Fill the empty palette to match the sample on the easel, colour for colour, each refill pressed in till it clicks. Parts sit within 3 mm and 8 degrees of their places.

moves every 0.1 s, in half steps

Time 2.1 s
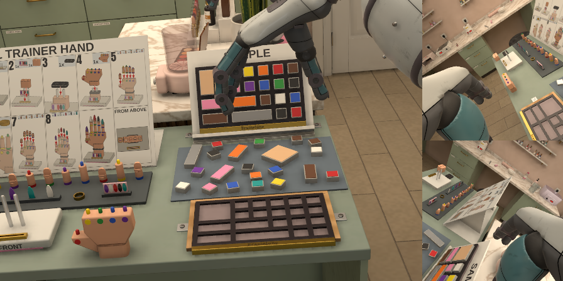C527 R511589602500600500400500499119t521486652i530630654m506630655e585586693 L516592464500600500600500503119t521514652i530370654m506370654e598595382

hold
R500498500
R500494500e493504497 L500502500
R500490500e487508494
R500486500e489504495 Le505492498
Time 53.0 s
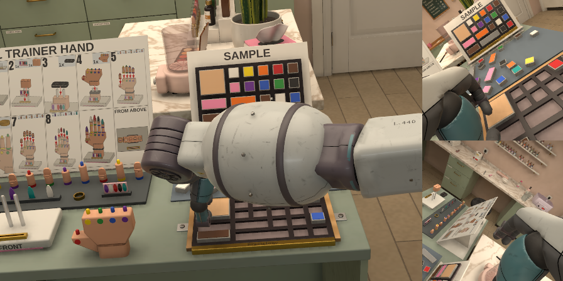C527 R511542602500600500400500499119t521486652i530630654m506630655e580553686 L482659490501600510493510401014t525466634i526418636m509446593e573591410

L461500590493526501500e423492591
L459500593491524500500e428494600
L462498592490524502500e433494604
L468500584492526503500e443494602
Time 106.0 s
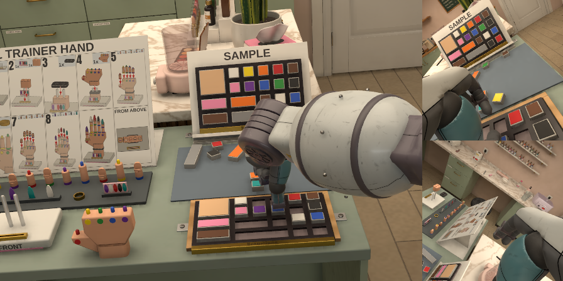C527 R511542602500600500400500499119t521486652i530630654m506630655e580553686 L515660502499599512514512402015t524468636i526418635m509446593e592585391

L490492548496468500500t500498497
L485496563496466498500t500498498e464476522
L480498572496464498500
L480498576496464500500
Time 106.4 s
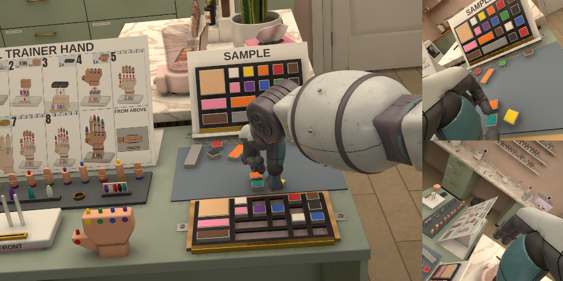C527 R511542602500600500400500499119t521486652i530630654m506630655e580553686 L511659516498600508539509408013t524466633i526418635m509446593e585581396

L482500575496464500500
L482500575496464500500
L478498575496464500500
L478498575497464501500
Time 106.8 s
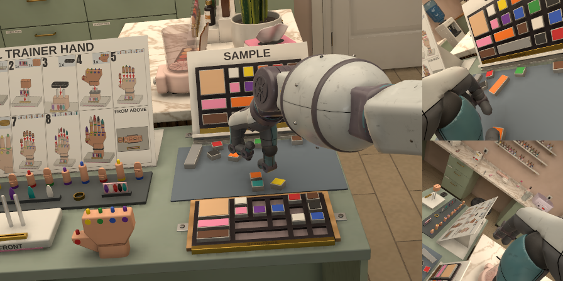C527 R511542602500600500400500499119t521486652i530630654m506630655e580553686 L507659532497600505562505422013t524466633i526418635m509446593e574583406

L480500576497464501500e451528562
L480500576496464500500e448526569
L481502574496464498500e449528576
L481504568496464498500
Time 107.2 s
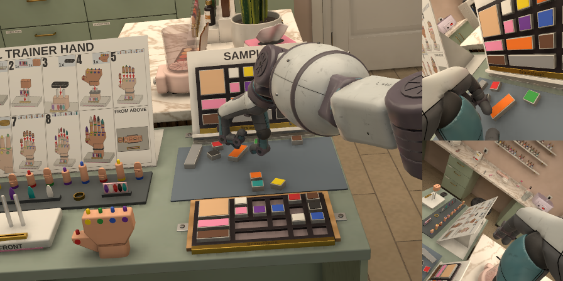C527 R511542602500600500400500499119t521486652i530630654m506630655e580553686 L503659547499600502581502442013t524466633i526418635m509446593e564589421

L482502557496464498500
L489506541496470498500
L494508524497478501500
L497506512497488501500
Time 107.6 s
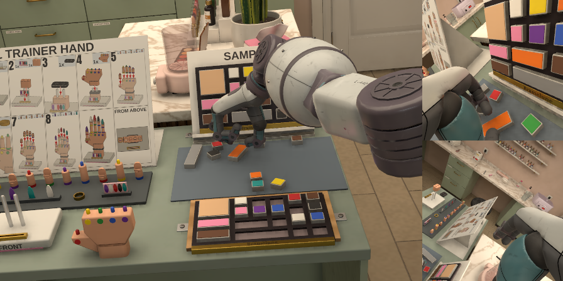C527 R511543602501600500400501499119t521486652i530630654m506630655e580553686 L500661555500600501591500459013t524466633i526418635m509446593e558593433

hold
L500500500
hold
L500502500
L495512502
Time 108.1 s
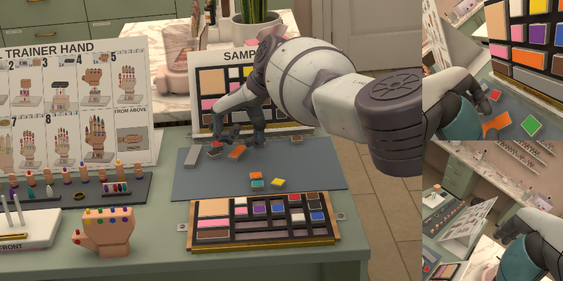C527 R511542602500600500400500499119t521486652i530630654m506630655e580553686 L500661555500600500591500459013t524466633i526418635m509446593e557594434

L489522504
L492522503e498508505
L496516500e499504502
L500508500e500502500
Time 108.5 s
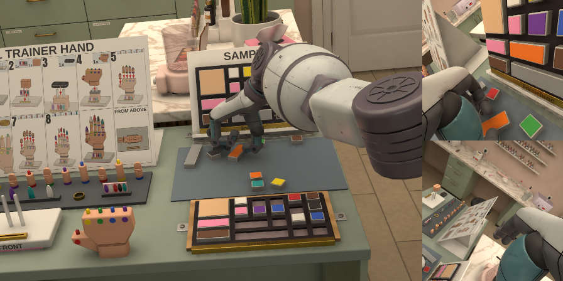C527 R511543602501600500400501499119t521486652i530630654m506630655e580553686 L499665556500600500591500459013t524466633i526418635m509446593e557596435

hold
hold
Lt500499500i500502500
Lt500496500i501505500
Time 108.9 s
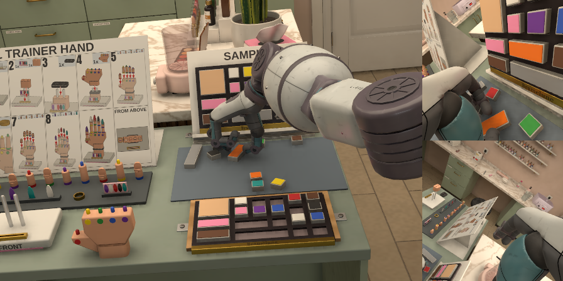C527 R511542602500600500400500499119t521486652i530630654m506630655e580553686 L499665556500600500591500459012t524465633i526419635m509446593e557596435

hold
Lt500496500i501505500
Li500505500
Lt500503500i500501500
Lt500500498i500502498m500500499
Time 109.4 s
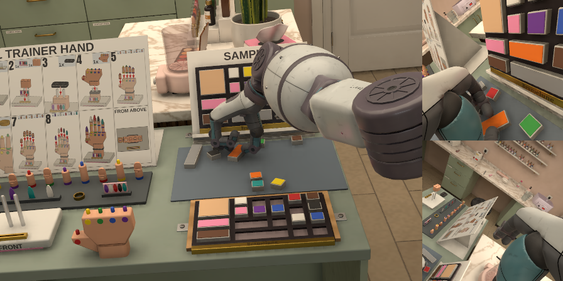C527 R511542602500600500400500499119t521486652i530630654m506630655e580553686 L499665556500600500591500459008t524463634i526424636m509446593e557596435

Lt501498498i501503498m500501496
Lt501495498i501505498
L500492500m500500496
L499484497m500500496
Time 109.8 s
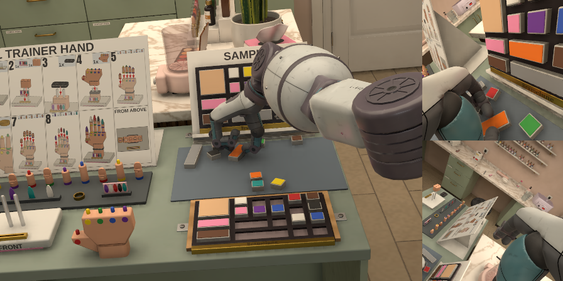C527 R511542602500600500400500499119t521486652i530630654m506630655e580553686 L499665556500600500591500459008t524464633i527425635m509447589e557595435

L500470491502508501500m500500496
L501464478500518500500m500500496
L501470457500526500500m500500496e520462450
L503482438501532498500e531462435
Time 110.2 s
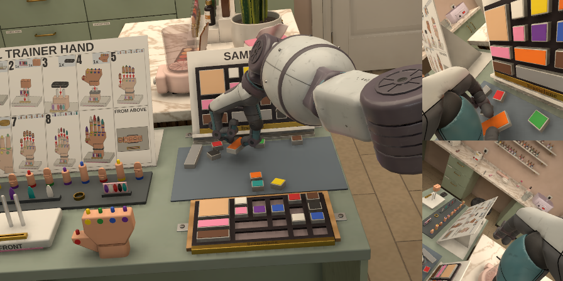C527 R511542602500600500400500499119t521486652i530630654m506630655e580553686 L499658551499600500586501449008t524464633i527425635m509446584e559590428

L504492421501536498500m500500496e542466424
L504496410501536498500e547468422
L504498406501536498500e550468426
L504498406501536498500m500498499e550470435
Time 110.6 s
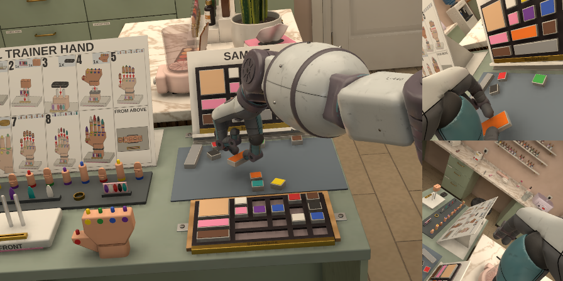C527 R511543602500600500400500499119t521486652i530630654m506630655e580553686 L500657533499600500569500428008t524464633i527425635m509446580e568583413

L503498408501536498500e550474441
L503500408501536498500e547484448
L503502408501536498500e547494453
L501502407501536498500e544500460
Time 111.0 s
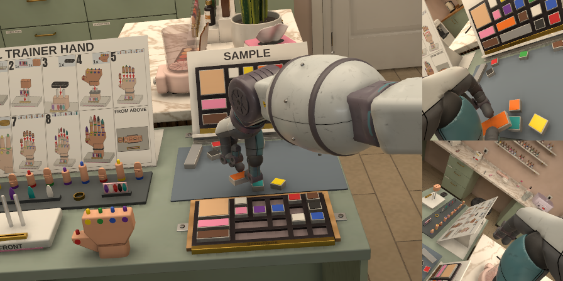C527 R511543602500600500400500499119t521486652i530630654m506630655e580553686 L501657513499600500547500412009t524464633i527425635m509444579e579579401

L504502406501536498500e538504468
L505508408499538497500
L504508417499538497500
L503514429499536497500
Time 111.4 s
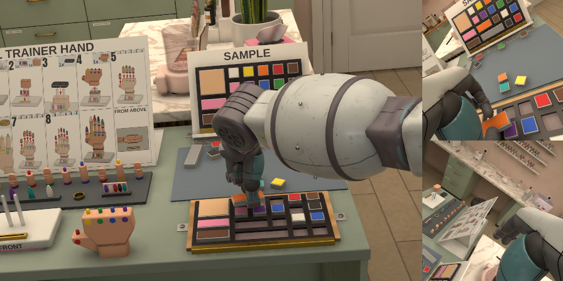C527 R511542602500600500400500499119t521486652i530630654m506630655e580553686 L502658493499600500521500402009t524464633i527425635m509444579e587581395

L500524450499528497500
L500530470499522497500
L502522486
hold
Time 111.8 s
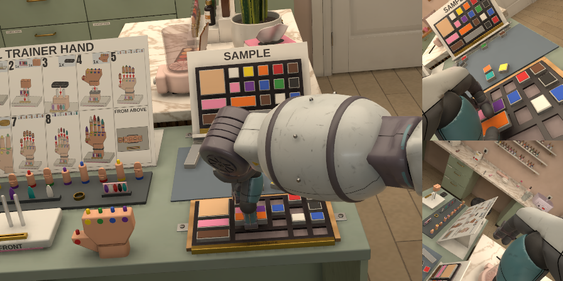C527 R511543602500600500400500499119t521486652i530630654m506630655e580553686 L503663486500600500504500400009t524464633i527425635m509444579e587585395

hold
hold
L500502500499502497500
L497504501500504496500
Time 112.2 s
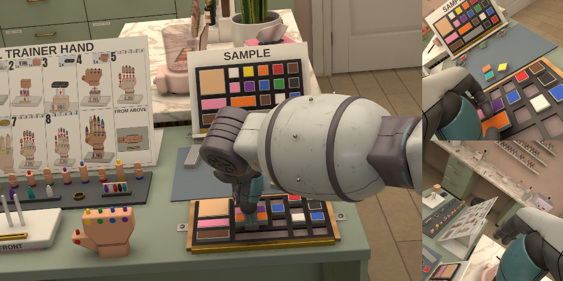C527 R511542602500600500400500499119t521486652i530630654m506630655e580553686 L503663486501600500504500400009t524464633i527425635m509444579e587585395

L497506501e491498507
L500508500t500496499i500503499m500500499e497496501
Lt500499500i500501500m500500499
Lt500501500i500499500m500500501
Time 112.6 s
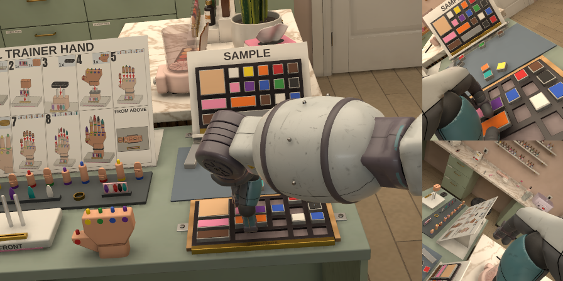C527 R511543602501600500400501499119t521486652i530630654m506630655e580553686 L503664486502600500503500400009t524464633i526425635m509444579e586585396

L500500500m500500501
Lt500502500i500499500
Lt500502500i500498500
Lt500504500i500496500
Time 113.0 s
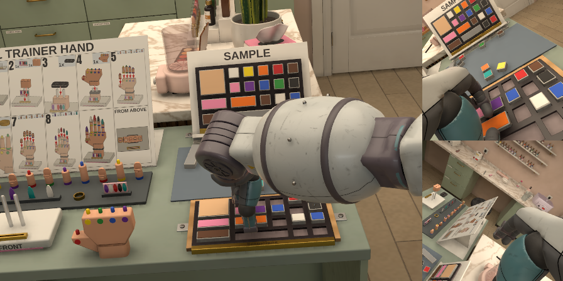C527 R511542602500600500400500499119t521486652i530630654m506630655e580553686 L503664486502600500503500400011t524466633i527423635m509444580e586585396

Lt500503500i499495500
Lt500501500i499495500
hold
L500498500i500498500
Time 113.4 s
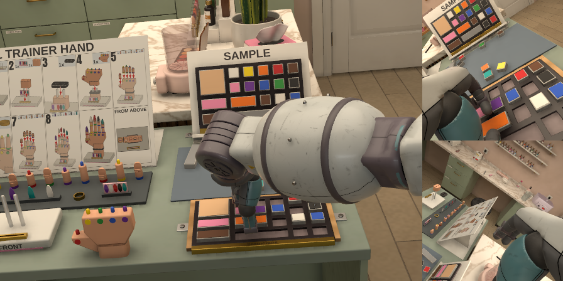C527 R511542602500600500400500499119t521486652i530630654m506630655e580553686 L503664486502600500503500400015t524467633i526418635m509444580e586585396

L499492502506500501500
L499486506513500501500
L502490516517500501500m500501504
L501498527520500504500t500499500m500501508
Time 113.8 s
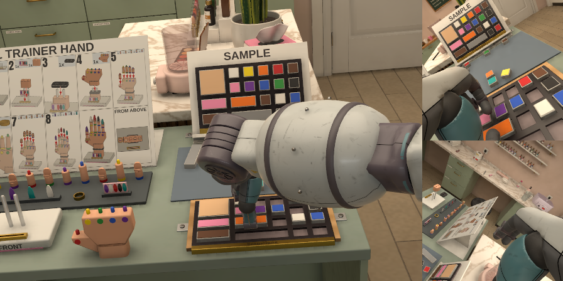C527 R511542602500600500400500499119t521486652i530630654m506630655e580553686 L503662489501600509503509400015t524467633i526417635m509445582e587586395

L502520520514500504500m500502509
L501532507i500501500m500500507
L502528501m500500505
hold
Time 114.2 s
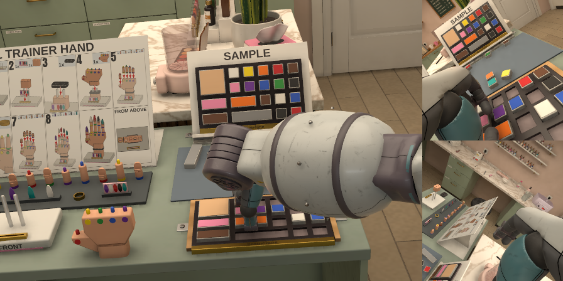C527 R512542602500600500400500499119t521486652i530630654m506630655e580553686 L503664490499599513503513401012t524465631i526418635m509446591e589590395

Lt500501503
hold
L500518504t500502504
L500500504t500502505e497496501
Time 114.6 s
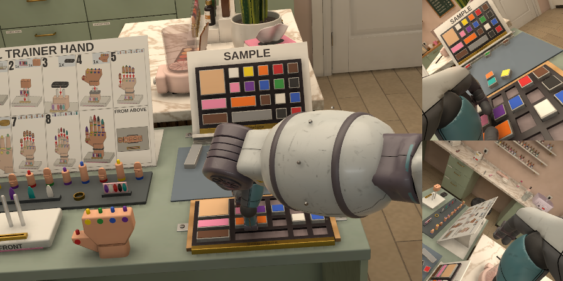C527 R511542602500600500400500499119t521486652i530630654m506630655e580553686 L503664490499599512503512401012t524464631i526418635m509446592e588590395

L501482507503498499500e502488496
L502476512503492499500t501502503e506486492
L504478517500482500500t501500500
L507486534498472499500t500499498m500500501
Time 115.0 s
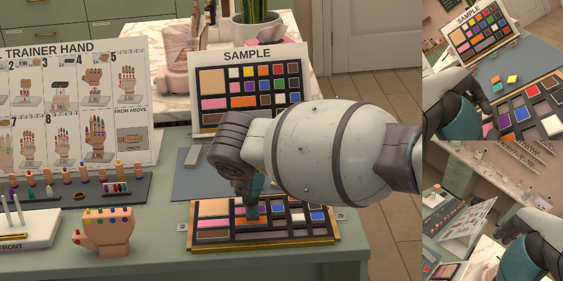C527 R511543602501600500400501499119t521486652i530630654m506630655e580553686 L503660494499599512512512402014t524467635i526418635m509446592e589587394

L509490550498466499500
L511498564496464498500
L512500573496464500500
L512500577497464501500e473472517
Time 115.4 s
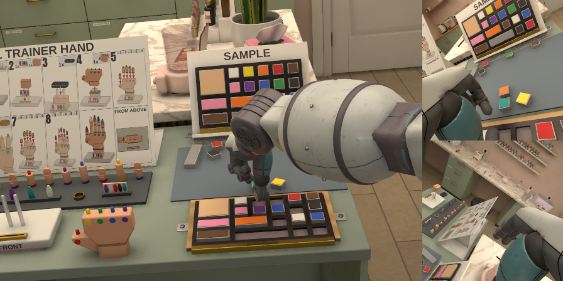C527 R511542602501600500400501499119t521486652i530630654m506630655e580553686 L505659507497600509539509408013t524465633i526418635m509446592e587583395

L513498575497464501500e471488522
L513498575498464499500e474520526
L515502576498464499500e470536533
L512500577497462501500
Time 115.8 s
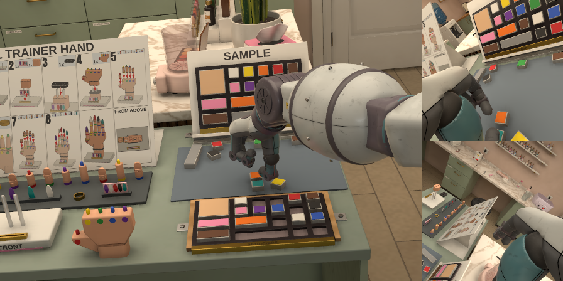C527 R511542602500600500400500499119t521486652i530630654m506630655e580553686 L508659524496600506562507422013t524465633i526418635m509446592e580584400

L509500578496462500500
L509500578496462498500
L509500578496462498500
L512500577497462501500e451538572
